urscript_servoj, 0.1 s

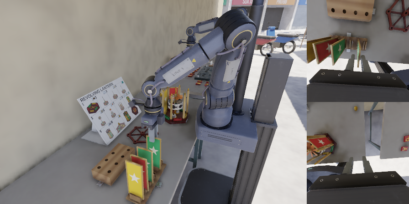R joints 14 -4 2 106 -21 75 -7, 340 -350 1148, 0 0 -100, 0 -100 0, 28. L joints -68 -13 -103 117 -36 53 -16, 272 452 1012, 0 1 -100, 0 -100 -1, 19. Torso joints 584. Base. Camera 8 988 1460, 40 -81 -43, -90 -43 -2
servoj([0.2377, -0.0620, 0.0314, 1.8416, -0.3579, 1.3011, -0.1220]) # right
rq_move(191) # right
servoj([-1.1820, -0.2186, -1.7968, 2.0350, -0.6354, 0.9331, -0.2842]) # left
rq_move(211) # left
set_torso([0.584])
set_base([0.000, 0.000, 0.0000])

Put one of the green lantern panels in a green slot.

servoj([-1.2609, -0.2791, -1.8697, 2.0564, -0.7248, 0.8991, -0.2128]) # left
set_base([0.000, 0.000, 0.0002])
